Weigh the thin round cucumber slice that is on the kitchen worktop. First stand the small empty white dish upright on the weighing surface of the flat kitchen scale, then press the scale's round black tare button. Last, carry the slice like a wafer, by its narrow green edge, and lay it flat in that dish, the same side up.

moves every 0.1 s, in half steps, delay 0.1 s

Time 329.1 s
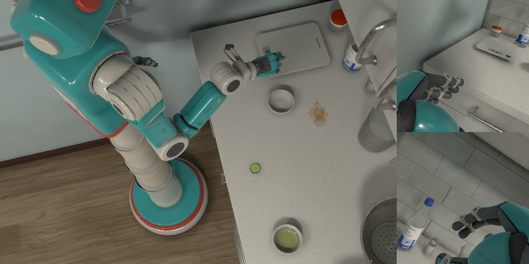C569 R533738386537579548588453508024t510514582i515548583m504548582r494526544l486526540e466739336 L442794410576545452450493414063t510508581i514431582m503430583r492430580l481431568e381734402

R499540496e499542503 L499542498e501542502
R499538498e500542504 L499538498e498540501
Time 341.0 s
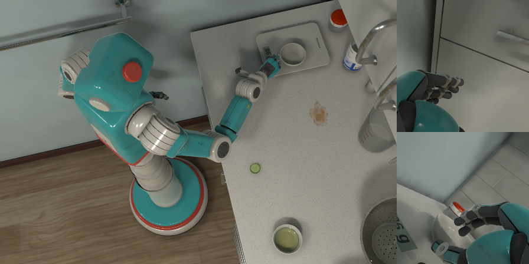C569 R542805423532578554560439552025t527523581i517560583m505556585r493525550l486525541e492791348 L442855410576545452450493414063t510508581i514431582m503430583r492430580l481431568e379796404

Rt497534474r496564499l488551509
Ri500507493m499512491l491539494
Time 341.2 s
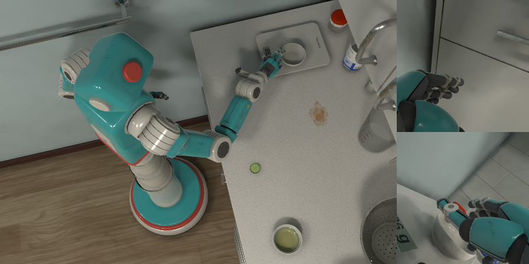C569 R542805423532578554560439552027t546554559i518590570m503592576r490570580l479550569e492791348 L442855410576545452450493414063t510508581i514431582m503430583r492430580l481431568e379796404

Rt496507494i499500500m500503497l497516492
Rt498497502i495485511m500486509r500497502
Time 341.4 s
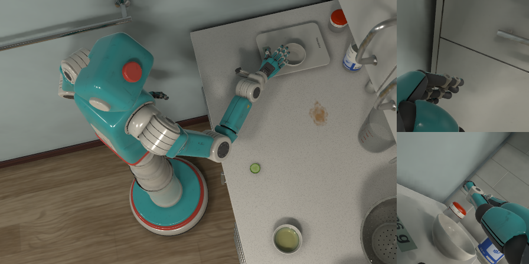C569 R542805423532578554560439552019t540567549i518593566m503598571r489594567l474575561e492791348 L442855410576545452450493414063t510508581i514431582m503430583r492430580l481431568e379796404

Rt496486508i493464518m500456511r501468514l501487507
Rt489477509i495448515m501436490r504440501l507462505
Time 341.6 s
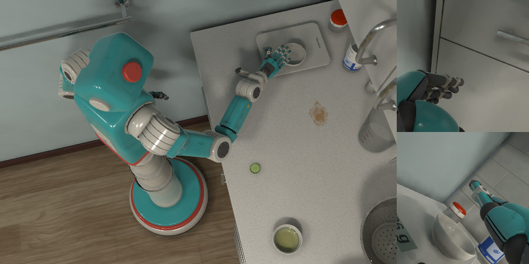C569 R542805423532578554560439552012t539566551i515585573m503590577r489591569l473577560e492791348 L442855410576545452450493414063t510508581i514431582m503430583r492430580l481431568e379796404

Rt481470503i499452505m501447471r505440475l511451486
Rt481474497i501470498m502473470r503464464l510463475
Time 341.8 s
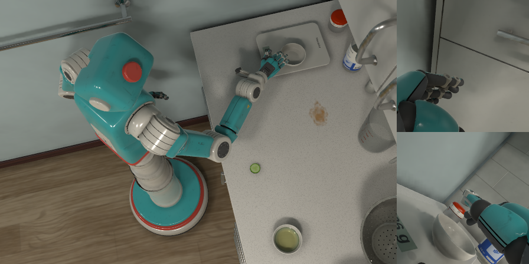C569 R542805423532578554560439552000t532552558i511553585m502543576r492549577l478552568e492791348 L442855410576545452450493414063t510508581i514431582m503430583r492430580l481431568e379796404

Ri500488498m501494484l506485476
Ri500497499m500498495l503498489
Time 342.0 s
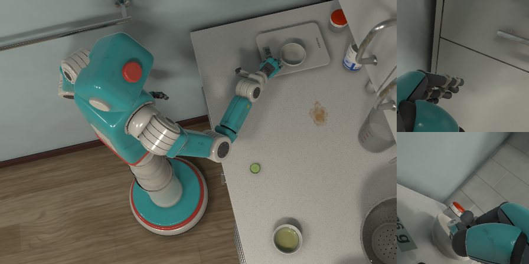C569 R542805423532578554560439552000t520535556i512533583m504529554r493527549l484526548e492791348 L442855410576545452450493414063t510508581i514431582m503430583r492430580l481431568e379796404

Rm500500496
R499506498l500500497
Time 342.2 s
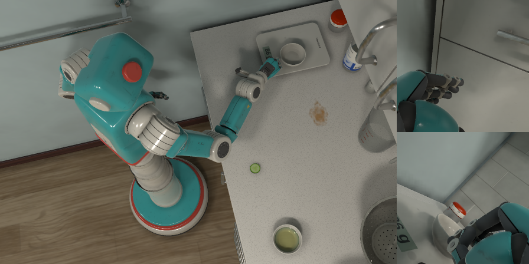C569 R542805423532578554560439552000t516530555i511532582m504528552r493527544l485525542e492791348 L442855410576545452450493414063t510508581i514431582m503430583r492430580l481431568e379796404

R499516498t499500499
R499526498502500499500
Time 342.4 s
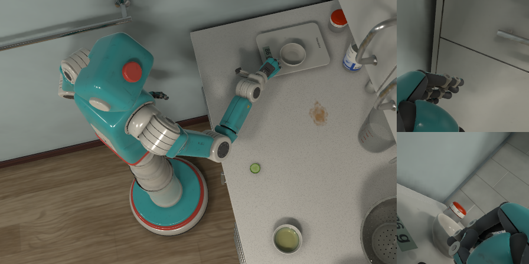C569 R542806423532578554560439552000t515529555i512532582m504529549r493527544l485526541e492792348 L442855410576545452450493414063t510508581i514431582m503430583r492430580l481431568e379796404

R499530498t499500499
R499528498t499500499
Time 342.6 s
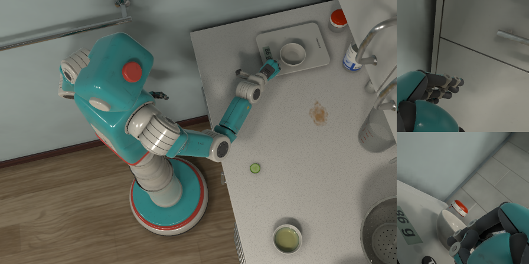C569 R542809423532577555560439551000t515529554i512532582m504529549r493527544l485526539e491792349 L442855410576545452450493414063t510508581i514431582m503430583r492430580l481431568e379796404

R497522499
R497518499
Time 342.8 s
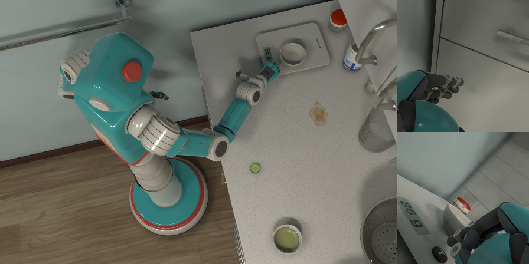C569 R542812423532577555560438551000t514529554i512531582m504529549r493527544l485526539e490793350 L442855410576545452450493414063t510508581i514431582m503430583r492430580l481431568e379796404

R499516498
R499510498
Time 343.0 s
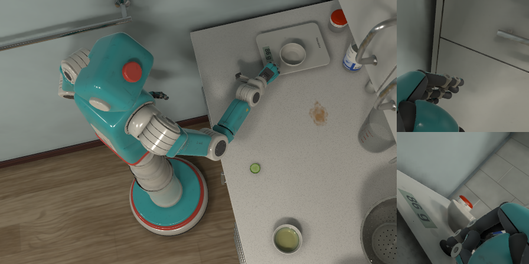C569 R542814423532577555560438551000t514529554i512532582m504529549r493527544l485526539e490793350 L442855410576545452450493414063t510508581i514431582m503430583r492430580l481431568e379796404

hold
hold
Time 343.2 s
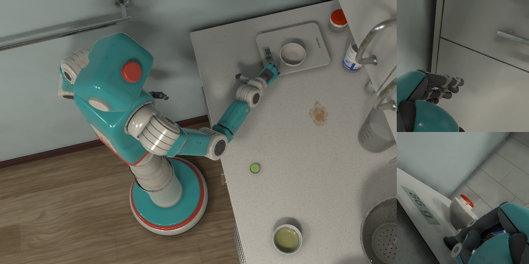C569 R542814422532577555560438551000t514529554i512533583m504529549r493527544l485526539e490793351 L442855410576545452450493414063t510508581i514431582m503430583r492430580l481431568e380796404

R500504500i500499500
hold
R499502498
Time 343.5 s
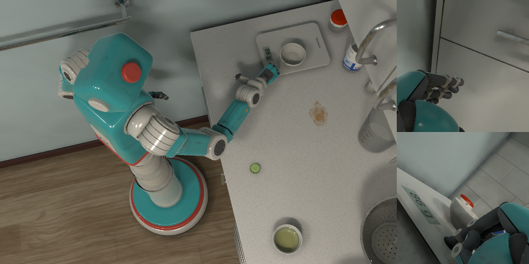C569 R542814423532577555560438551000t514529554i511533583m504529549r493527544l485526539e490793351 L442855410576545452450493414063t510508581i514431582m503430583r492430580l481431568e380796404

R499488498
R499470496499502503500i500498499
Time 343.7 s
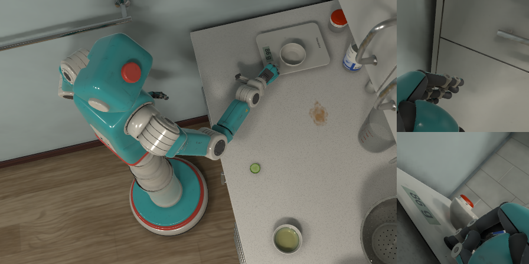C569 R542814423532577555560438551000t514529554i512532583m504529549r493527544l485526539e490793350 L442855410576545452450493414063t510508581i514431582m503430583r492430580l481431568e380796404

R497448486502508510500
R494436466505516518500
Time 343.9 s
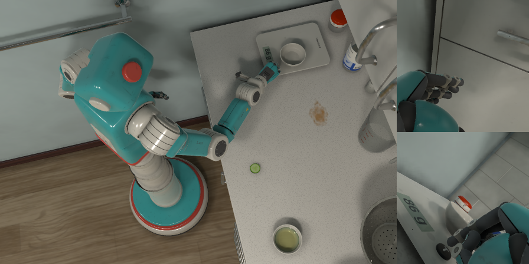C569 R542809422531578554563440549000t514529554i512531582m504529549r493527544l485526539e490793349 L443855410576545452450493414063t510508581i514431582m503430583r492430580l481431568e380796404

R485456433506522521500
R479484405505524524500i500501501
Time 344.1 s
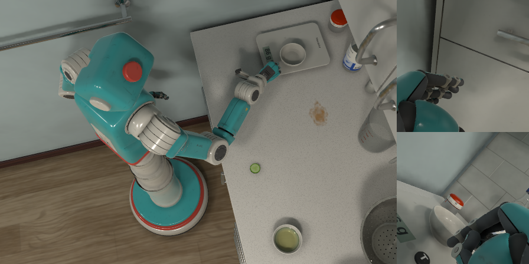C569 R540804416529579554571445543000t514529554i512531582m504529549r493527544l485526539e489794344 L442855410576545452450493414063t510508581i514431582m503430583r492430580l481431568e379796404

R476500391505524524500
R475504390505526524500e463508420
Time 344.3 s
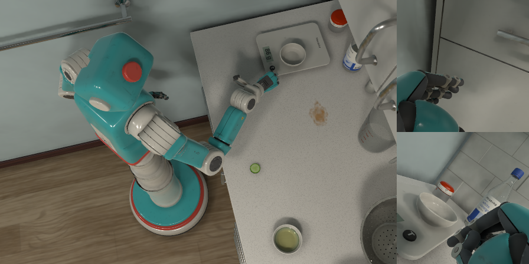C569 R538804404527581553579451535000t514529554i511532582m504529549r493527544l485526539e485796336 L442855410576545452450493414063t510508581i514431582m503430583r492430580l481431568e379796404

R478506391505526526500
R478506391505524526500
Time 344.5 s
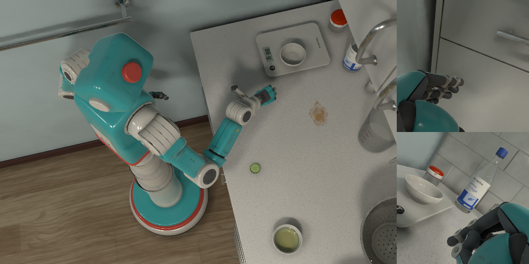C569 R535804392524582552587458526000t514529554i512532582m504529549r493527544l485526539e481796327 L442855410576545452450493414063t510508581i514431582m503430583r492430580l481431568e379796404

R478506391505524526500
R475508390505526526500
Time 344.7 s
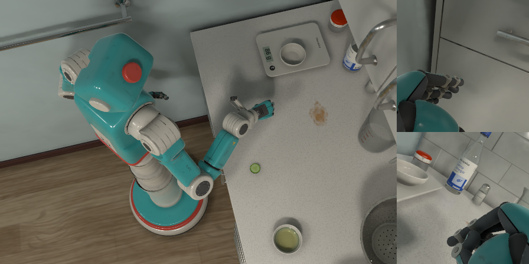C569 R533805381521583552592466517000t514529554i512532582m504529549r493527544l485526539e476795319 L442855410576545452450493414063t510508581i514431582m503430583r492430580l481431568e379796404

R475508390505526524500
R476506391505526524500
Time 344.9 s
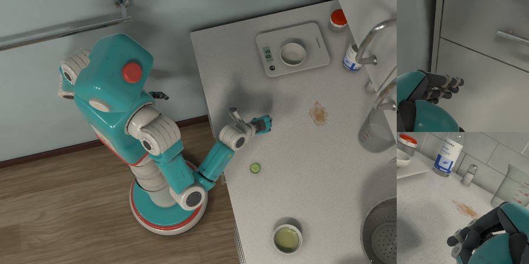C569 R531806369518584552596474508000t514529554i512532582m504529549r493527544l485526539e470792312 L442855410576545452450493414063t510508581i514431582m503430583r492430580l481431568e379796404

R476506391505526526500
R476506391505524526500
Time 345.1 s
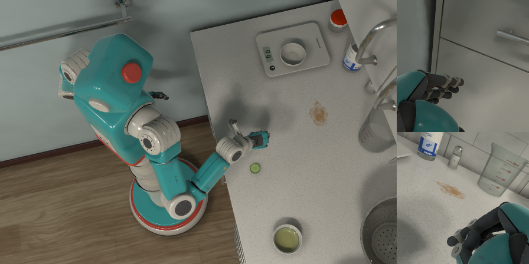C569 R528807358515584552599484498000t514529554i512532582m504529549r493527544l485526539e464789306 L442855410576545452450493414063t510508581i514431582m503430583r492430580l481431568e380796404

R478506397507524523500
R481506405506522521500
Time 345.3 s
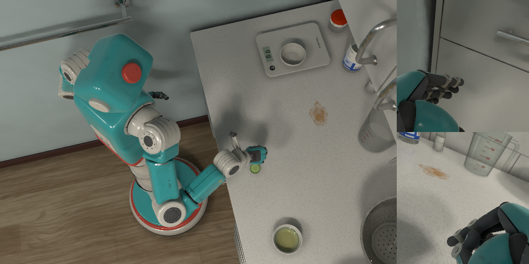C569 R526807346512584553599493489000t514529554i512532582m504529549r493527544l485526539e458784301 L442855410576545452450493414063t510508581i514431582m503430583r492430580l481431568e380796404

R485504427502516516500
R489502453500510511500
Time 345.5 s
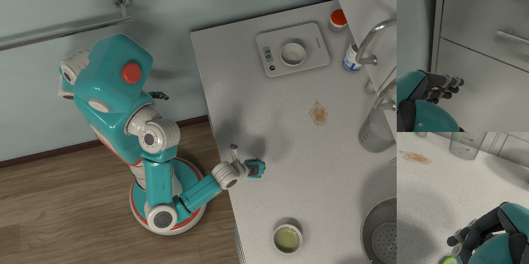C569 R524808338510584553598499483000t514529554i512532582m504529549r493527544l485526539e455780298 L442855410576545452450493414063t510508581i514431582m503430583r492430580l481431568e380796404

R494500479
R498500494501502502500
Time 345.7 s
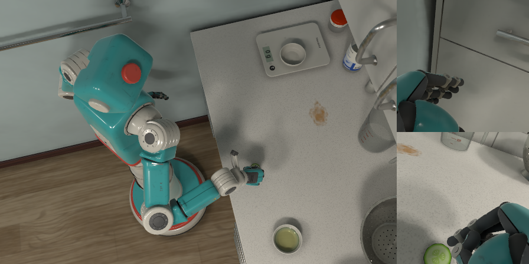C569 R523808335509584553598501481000t514529554i512532582m504529549r493527544l485526539e454779297 L442855410576545452450493414063t510508581i514431582m503430583r492430580l481431568e380796404

hold
R498500501
hold
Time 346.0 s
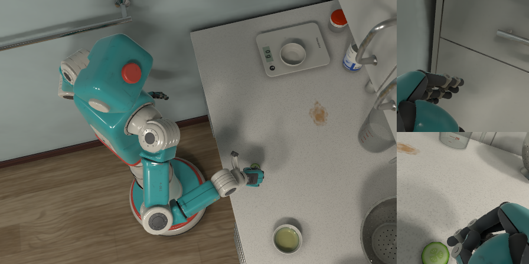C569 R523808335509584553598502480000t514529554i512532582m504529549r493527544l485526539e454779297 L442855410576545452450493414063t510508581i514431582m503430583r492430580l481431568e380796404

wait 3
R499500503
hold
hold
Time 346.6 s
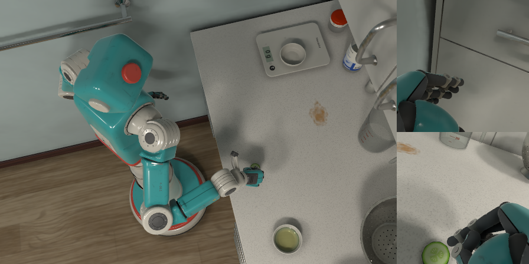C569 R523808335509584553598502480000t514529554i512532582m504529549r493527544l485526539e454779297 L442855410576545452450493414063t510508581i514431582m503430583r492430580l481431568e380796404

hold
Rt500500501i500502501
Rt499497510i498511502
Rt498486522i498525501
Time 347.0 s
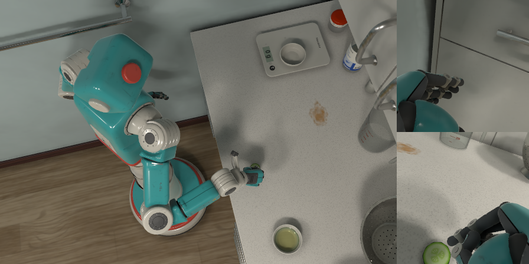C569 R523808336509584553598502480000t514529556i511534583m504529549r493527544l485526539e454779297 L442855410576545452450493414063t510508581i514431582m503430583r492430580l481431568e380796404

Rt497471525i499531499l501500500
Rt497466517i500529496
